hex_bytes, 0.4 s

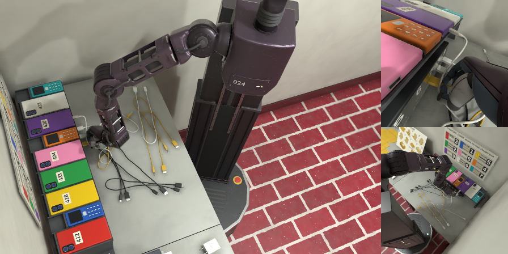R -211 1429 788, -38 91 -17, -40 1 92, 0, tips 14 31 89, 16 44 90, 6 37 53, -8 35 48, -18 35 43. Base. Camera 1450, 11 84 53, 99 -12 0

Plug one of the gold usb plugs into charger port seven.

79B8027CD7F87FA7FDF867F677F8377E68BD83D8007F186A8017F18418097E682F8037FB801
